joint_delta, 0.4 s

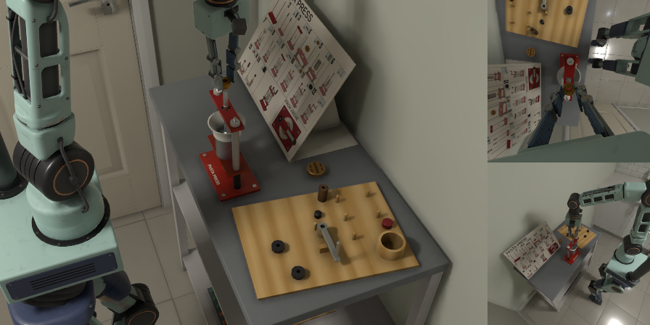R joints -26 5 -4 106 0 69 92, 403 151 297, 0 0 -100, -94 -34 0, 26. Torso joints 400. Base. Camera 82 -848 1089, 24 66 -71, 94 -35 -1

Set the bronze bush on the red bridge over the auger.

R501507500517500475499489 B500500500
